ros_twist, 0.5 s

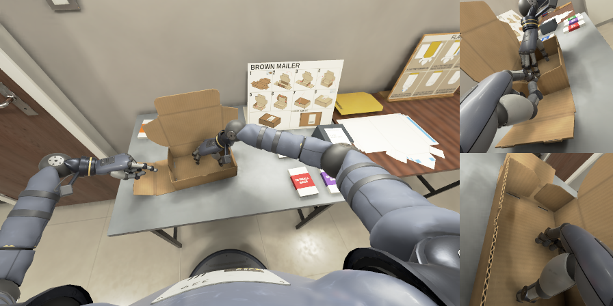R 524 35 16, 1 0 -100, 23 97 0, 86, tips 15 -2 125, 21 98 126, 4 101 124, -13 100 122, -27 98 106. L 450 284 69, -6 -40 -92, -40 85 -34, 0, tips 33 -78 94, 29 -110 121, 6 -41 64, -10 -37 59, -22 -37 55. Base. Head -6 54. Camera 121 -7 628, 59 -6 -81, -11 -99 0

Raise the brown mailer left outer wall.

right_twist: {linear: {x: 0.000, y: 0.000, z: 0.000}, angular: {x: 0.00, y: 0.00, z: 0.00}}
right_gripper: {position: 0.088}
right_thumb: {thumb_x: -0.001, thumb_y: -0.002, thumb_z: -0.001}
right_index: {index_x: 0.000, index_y: 0.000, index_z: 0.000}
right_middle: {middle_x: 0.000, middle_y: 0.000, middle_z: 0.000}
right_ring: {ring_x: 0.000, ring_y: 0.000, ring_z: 0.000}
right_little: {little_x: 0.000, little_y: 0.000, little_z: 0.000}
left_twist: {linear: {x: -0.144, y: 0.179, z: -0.040}, angular: {x: 0.00, y: 0.52, z: 0.98}}
left_gripper: {position: 0.000}
left_thumb: {thumb_x: 0.000, thumb_y: 0.000, thumb_z: 0.000}
left_index: {index_x: 0.000, index_y: 0.000, index_z: 0.000}
left_middle: {middle_x: 0.000, middle_y: 0.000, middle_z: 0.000}
left_ring: {ring_x: 0.000, ring_y: 0.000, ring_z: 0.000}
left_little: {little_x: 0.000, little_y: 0.000, little_z: 0.000}
cmd_vel: {linear: {x: 0.000, y: 0.000}, angular: {z: 0.000}}
head: {pan: 0.00, tilt: 0.00}
